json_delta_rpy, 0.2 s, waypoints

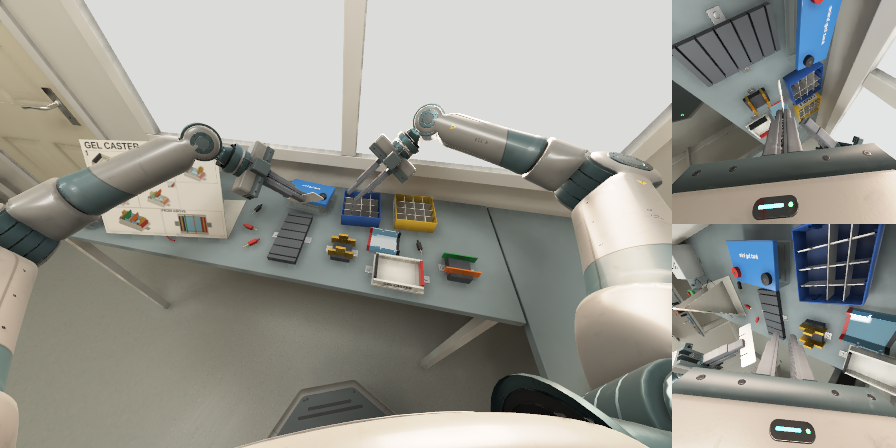R 629 -144 169, -6 68 -73, -51 -64 -57, 18. L 621 12 186, 5 -71 -70, 83 -37 42, 1. Camera 135 -12 598, 66 -10 -74, -15 -99 0

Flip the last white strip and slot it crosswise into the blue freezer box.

{"right": {"position": {"x": -24.4, "y": 12.0, "z": 14.2}, "rotation": {"roll": 11.4, "pitch": 2.7, "yaw": -3.2}}, "left": {"position": {"x": -24.7, "y": -3.8, "z": 14.0}, "rotation": {"roll": -12.3, "pitch": -1.9, "yaw": -3.3}, "grip": 0.00}}
